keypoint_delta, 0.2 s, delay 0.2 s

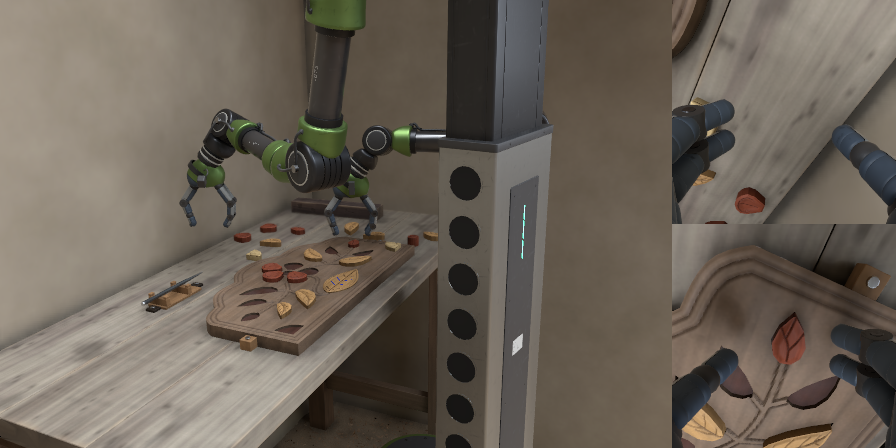R 24 502 1595, -1 100 1, 100 1 2, 64, tips 0 -41 145, 12 40 146, -12 39 146. L -323 452 1546, 0 100 -1, -100 0 4, 67, tips 0 43 145, 12 -42 147, -12 -42 147. Base. Camera 560, -1 29 96, 100 3 0

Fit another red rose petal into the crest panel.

R475454582496499494505499504t500498500i500502500m500502500 L532528638507500517494500487t500501500i500500500m500500500 B500500500
